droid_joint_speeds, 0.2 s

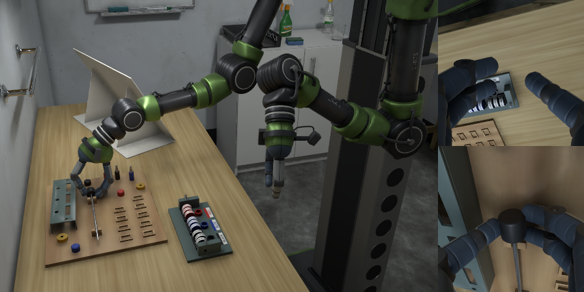R joints -6 20 66 -2 -30 -166, 710 -139 32, 26 16 -95, -96 8 -26, 17, tips 0 -16 144, 12 18 146, -12 18 146. L joints -10 -14 137 -40 -107 -123, 362 240 190, 0 0 -100, 42 91 0, 25, tips 0 22 145, 12 -20 146, -12 -21 147. Torso joints 666. Base. Camera 796 926 710, -36 -81 -47, -92 40 1

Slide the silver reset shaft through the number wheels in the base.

[-0.01, -0.06, 0.40, 0.00, -0.34, 0.00, 0.98, 0.000, 0.000, 0.000, 0.000, 0.000, 0.000, 0.000, 0.000, 0.000, 0.00, -0.01, 0.01, 0.00, 0.00, 0.00, 0.80, 0.000, 0.000, 0.000, 0.000, 0.000, 0.000, 0.000, 0.000, 0.000, 0.000, 0.000, 0.000, 0.00]
